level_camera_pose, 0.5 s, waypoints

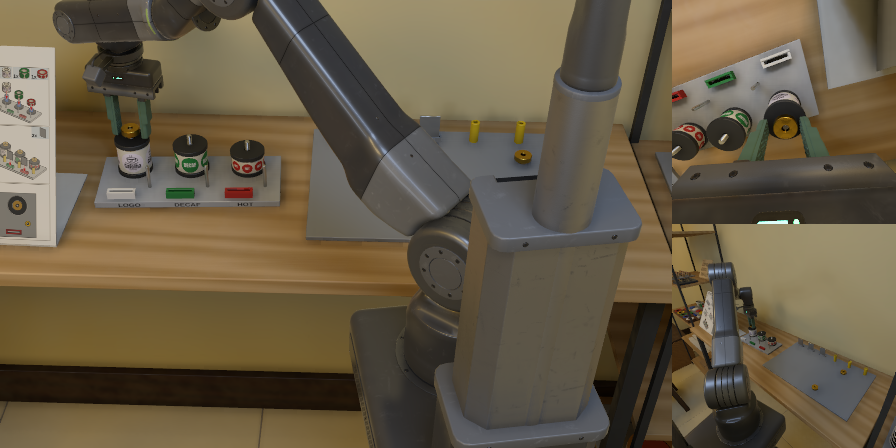R -325 881 1355, 0 100 0, -98 0 21, 39. Base. Camera 975, 1 62 78, 100 -1 0
R419720589500600500402500521039 B500500500

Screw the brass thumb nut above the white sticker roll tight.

R419720589500600500402500521000 B500499500
